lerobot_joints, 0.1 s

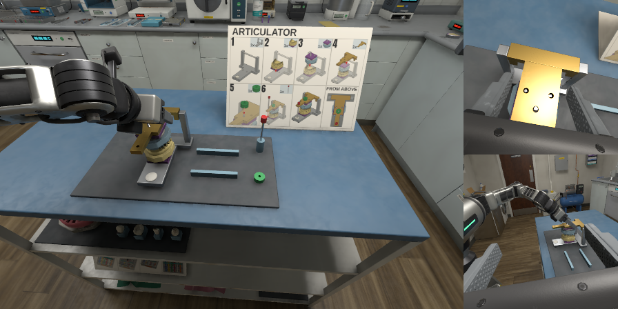R joints 10 64 22 118 -31 74 -54, 318 -222 341, 6 100 -7, 99 -6 12, 110. L joints 95 62 -96 127 -133 73 75, 495 236 141, 70 5 -71, 5 -100 -3, 72. Torso joints 421. Base. Camera 121 8 416, 70 7 -71, 10 -100 0
{"right_j1.pos": 9.6, "right_j2.pos": 63.9, "right_j3.pos": 22.4, "right_j4.pos": 118.4, "right_j5.pos": -30.7, "right_j6.pos": 73.7, "right_j7.pos": -53.5, "right_grip.pos": 100, "left_j1.pos": 94.6, "left_j2.pos": 61.9, "left_j3.pos": -96.5, "left_j4.pos": 126.6, "left_j5.pos": -133.2, "left_j6.pos": 73.0, "left_j7.pos": 74.9, "left_grip.pos": 66, "t1.pos": 420.7, "forward.pos": 0.0, "left.pos": 0.0, "turn_left.pos": 0.0}

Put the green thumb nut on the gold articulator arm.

{"right_j1.pos": 9.6, "right_j2.pos": 63.9, "right_j3.pos": 22.5, "right_j4.pos": 118.4, "right_j5.pos": -30.7, "right_j6.pos": 73.8, "right_j7.pos": -53.5, "right_grip.pos": 100, "left_j1.pos": 97.0, "left_j2.pos": 60.4, "left_j3.pos": -94.6, "left_j4.pos": 126.2, "left_j5.pos": -127.0, "left_j6.pos": 76.8, "left_j7.pos": 74.2, "left_grip.pos": 66, "t1.pos": 420.7, "forward.pos": 0.0, "left.pos": 0.0, "turn_left.pos": 0.0}
